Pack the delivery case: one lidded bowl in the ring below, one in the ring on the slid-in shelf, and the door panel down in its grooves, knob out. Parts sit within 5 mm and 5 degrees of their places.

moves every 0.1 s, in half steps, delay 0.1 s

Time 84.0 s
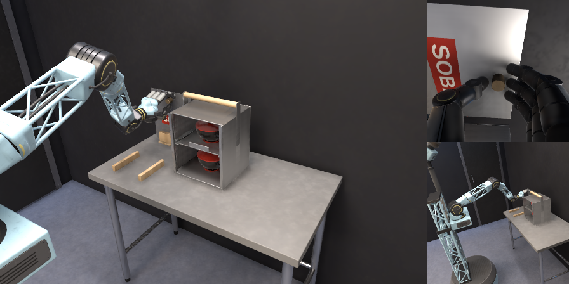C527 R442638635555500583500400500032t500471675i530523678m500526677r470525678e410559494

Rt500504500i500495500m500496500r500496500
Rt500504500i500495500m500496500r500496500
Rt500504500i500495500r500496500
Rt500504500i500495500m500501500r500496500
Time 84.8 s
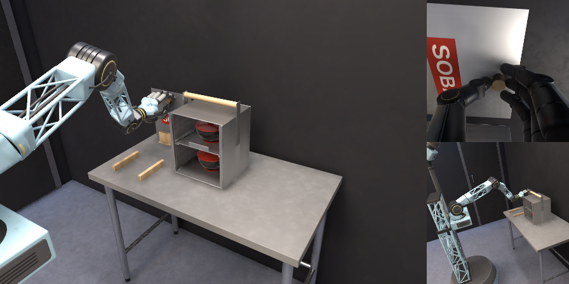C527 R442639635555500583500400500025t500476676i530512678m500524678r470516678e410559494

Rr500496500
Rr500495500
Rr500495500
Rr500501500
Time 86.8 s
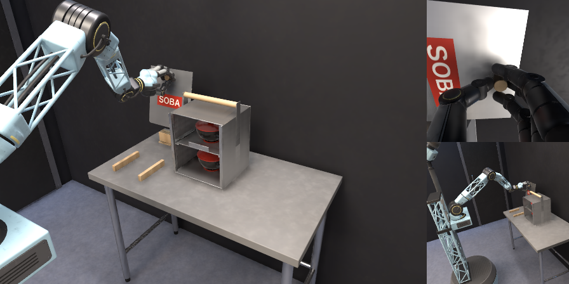C527 R445609629555511583507401509020t500481674i530497674m500525679r470501674e413530480

R487414446479502515500e472398432
R468418446483504511500t500511496
R444428448488506507500m500487496
R432434452492508506500
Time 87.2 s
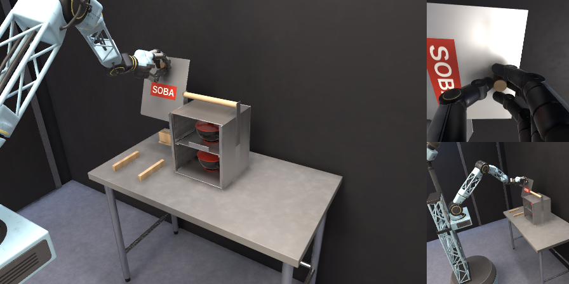C527 R441589615554529579517404524020t500481674i530497674m500524678r470501674e409509465

R432438449495508504500
R443436441497508503500
R474440428
R505446418502504499500
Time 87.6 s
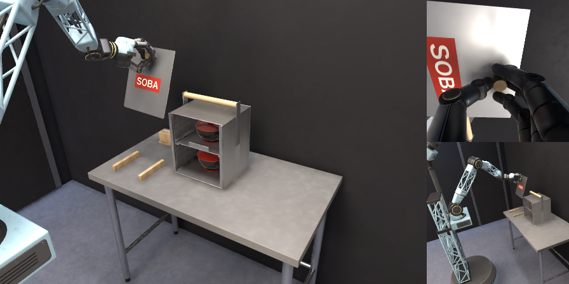C527 R428576604557532576520405525021t500481675i530497674m500524678r470501674e398495454

R538458417502502496500
R559470420503500495500
R571476426505500496500e515470436
R578478428505500496500
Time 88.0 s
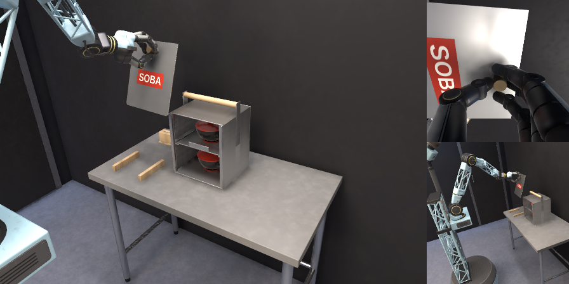C527 R437568586558529576517404523021t500481675i530497674m500524678r470501674e396485439

R580478431505498496500
R579478432505498496500
R583480437505498496500
R585480440505496496500
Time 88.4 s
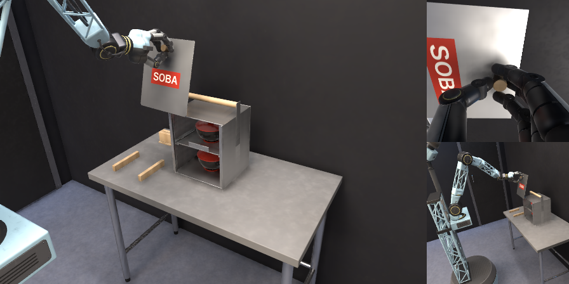C527 R454563572558524578514403519021t500481675i530497674m500524678r470501674e399480427

R587480442505496496500
R585482443506496498500
R576490450506496498500
R563502461506498495500
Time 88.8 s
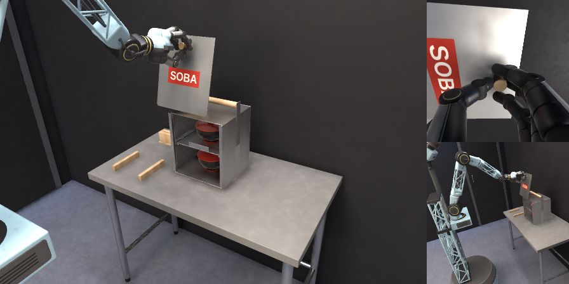C527 R472559560556520581512402516020t500481675i530497674m500524678r470501674e404477417

R539516475508500494500e539512494
R517528489509500495500t500511496m500486495e539516507
R505524496
hold
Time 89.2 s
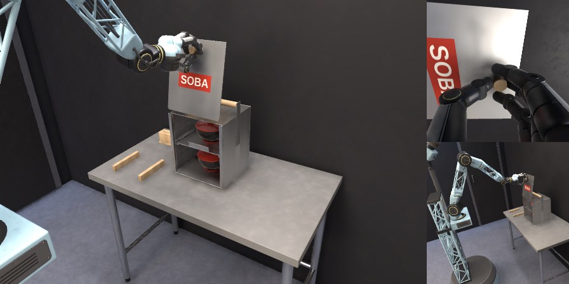C527 R480563556556514582508401511020t500481675i530497674m500524678r470501674e411479415

hold
hold
hold
R500502500502498499500
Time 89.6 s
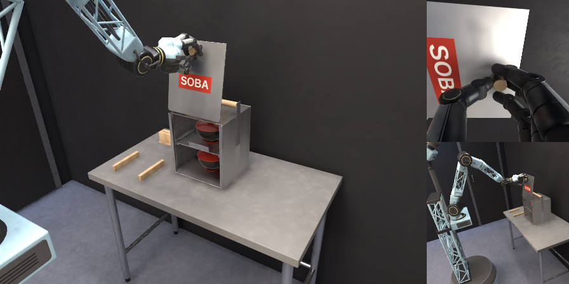C527 R479564556556513582508401511020t500481675i530497674m500524678r470501674e412480416

R503506500
R504508502502498499500
R504508502
R501508502502498499500
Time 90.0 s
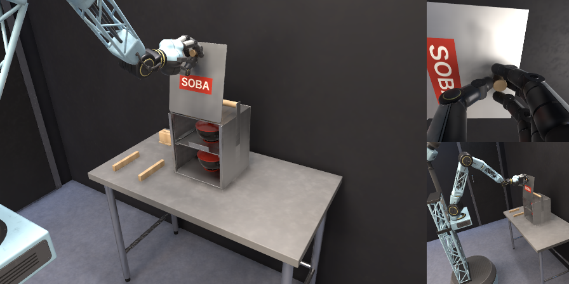C527 R480565556555512583507401510020t500481675i530497674m500524678r470501674e414481416

R503508500
R502508499
R499508498
R499510498
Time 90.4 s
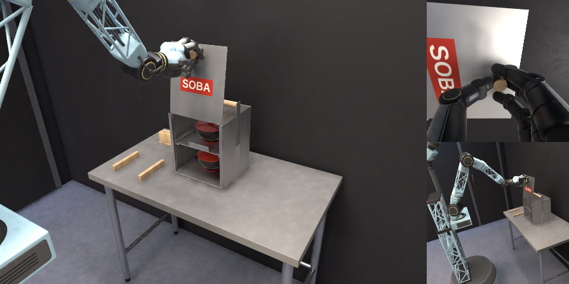C527 R480567556554511583506401509020t500481675i530497674m500524678r470501674e416482417

R500510500
R500510500
R499508498
hold
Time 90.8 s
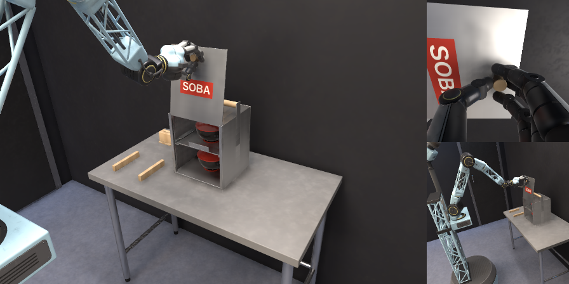C527 R480570556554511583507401509020t500481675i530497674m500524678r470501674e417483418

R500500500
hold
hold
R493508488506500498500
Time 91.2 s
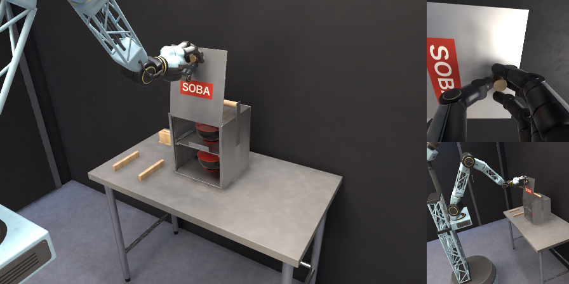C527 R480570557554511583507401509020t500481675i530497674m500524678r470501674e417483419

R484518477511500494500
R479534471514500491500
R479548471515500490500
R484568477514500491500
